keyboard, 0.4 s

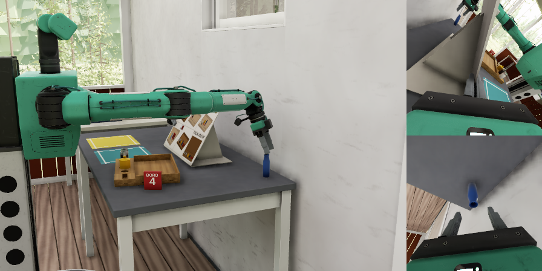R 262 425 1661, 35 93 -14, 36 0 93, 64. L -148 426 2204, 19 26 -95, -81 -50 -30, 3. Base. Camera 546, 0 22 98, 100 1 0

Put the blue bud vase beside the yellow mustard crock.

R> a2 f46 w3 L> x3
